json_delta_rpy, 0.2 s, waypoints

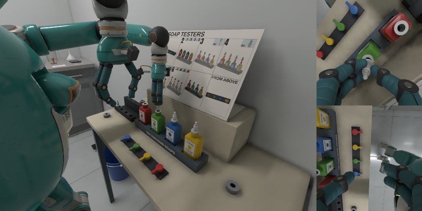R 295 -121 275, -1 0 -100, -96 -29 1, 49, tips 0 -33 145, 12 32 147, -12 32 146. L 473 -9 181, -3 -4 -100, 61 79 -6, 3, tips 0 9 146, 12 -11 147, -12 -10 147. Base. Camera 205 -490 427, 43 78 -44, 87 -48 0

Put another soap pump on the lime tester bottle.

{"right": {"position": {"x": 0.1, "y": -0.1, "z": 0.2}, "thumb": {"thumb_x": 0.0, "thumb_y": 0.4, "thumb_z": 0.1}, "index": {"index_x": 0.0, "index_y": -0.4, "index_z": 0.0}, "middle": {"middle_x": 0.0, "middle_y": 0.3, "middle_z": 0.0}}, "left": {"position": {"x": -0.1, "y": -0.2, "z": -5.9}, "grip": 0.00, "thumb": {"thumb_x": 0.0, "thumb_y": -4.3, "thumb_z": -1.8}, "index": {"index_x": 0.0, "index_y": 3.9, "index_z": -1.1}, "middle": {"middle_x": 0.0, "middle_y": 4.5, "middle_z": -1.4}}, "base": {"forward": 0.1, "left": 0.0, "turn_left": 0.0}}
